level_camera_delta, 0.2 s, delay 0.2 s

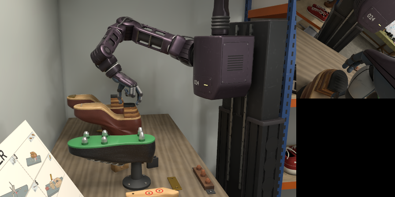R -74 246 1044, 0 100 1, 99 0 -10, 53, tips 12 7 105, 20 72 106, 5 72 105, -8 34 55, -18 34 49. Base. Camera 456, 0 22 98, 100 1 0

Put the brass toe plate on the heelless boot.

R495476510500508500507t500496500i500503500m500504500r500499501l500500500
